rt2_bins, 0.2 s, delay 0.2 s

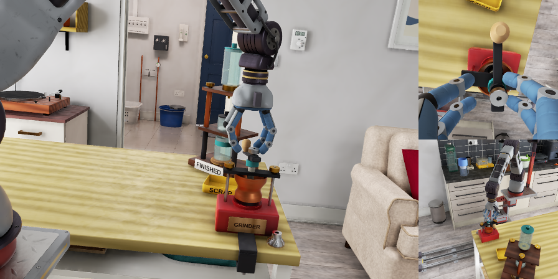R 654 -432 209, 0 -1 -100, 15 -99 1, 37, tips 18 -25 146, 18 27 147, -18 33 148, -18 -25 147. Base. Camera -229 -342 454, 96 0 -26, 3 -100 10

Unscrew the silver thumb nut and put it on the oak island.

0 112 115 128 128 128 128 183 128 128 128 128 129 129 128 128 128 128 128 128 128 128 128
